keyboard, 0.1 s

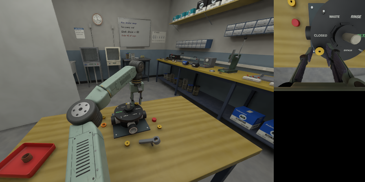R -2 354 566, 0 100 0, -96 0 -28, 39. Base. Camera 468, 0 43 90, 100 0 0

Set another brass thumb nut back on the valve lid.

> r5
